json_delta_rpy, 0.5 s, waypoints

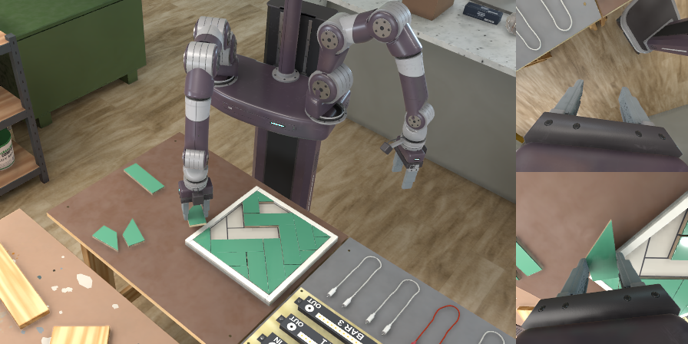R 422 -61 69, 1 -1 -100, -67 74 -1, 51. L 108 469 212, 0 0 -100, -78 -62 0, 66. Base. Camera 1523 605 1382, -69 -29 -66, -44 90 6

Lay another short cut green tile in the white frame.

{"right": {"position": {"x": -15.8, "y": 76.5, "z": -18.4}, "rotation": {"roll": 0.9, "pitch": 0.1, "yaw": -11.0}, "grip": 0.48}, "left": {"position": {"x": -0.1, "y": 0.2, "z": -0.1}, "rotation": {"roll": -0.1, "pitch": -0.1, "yaw": 0.0}}, "base": {"forward": -0.1, "left": 0.0, "turn_left": 0.0}}
